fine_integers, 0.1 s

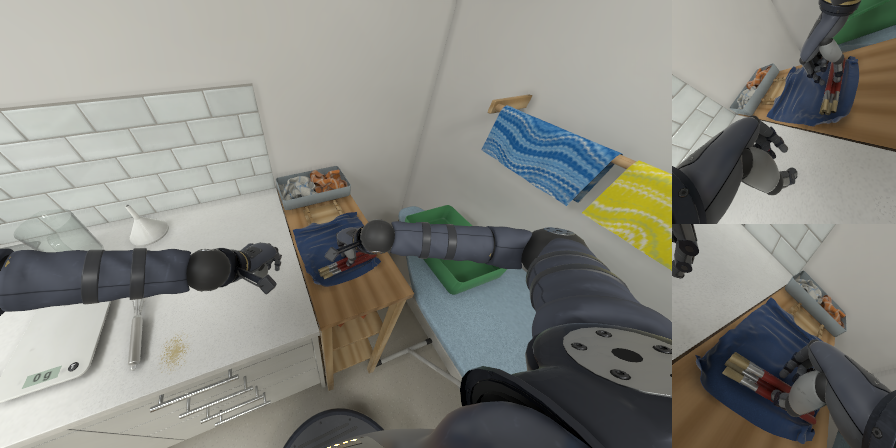R 508 -200 939, 0 0 -100, 99 10 0, 11, tips 15 29 125, 15 65 126, 6 44 74, -10 40 66, -21 39 60. L 499 12 978, 6 -6 -100, -76 65 -9, 15, tips 15 -26 124, 15 -68 125, 6 -43 74, -10 -40 66, -21 -39 59. Base. Head -20 46. Camera 126 -28 1511, 66 -24 -72, -34 -94 0
50796,-19970,93907,21051,23318,-18,1088,1490,2869,12453,1503,6532,12568,587,4382,7399,-975,4011,6570,-2142,3884,5967,49905,1240,97837,-13046,28210,-1242,1458,1496,-2595,12424,1526,-6784,12523,604,-4322,7428,-975,-4042,6617,-2103,-3924,5932,0,0,0,-3503,7975

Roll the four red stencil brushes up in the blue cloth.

50794,-20023,94790,21051,23319,-17,1108,1473,2830,12433,1469,6582,12498,572,4396,7426,-977,4015,6569,-2126,3869,5973,49903,1241,97839,-13045,28211,-1243,1444,1509,-2552,12408,1510,-6735,12518,568,-4358,7411,-979,-4040,6558,-2159,-3920,5853,-2,0,2,-3505,7974
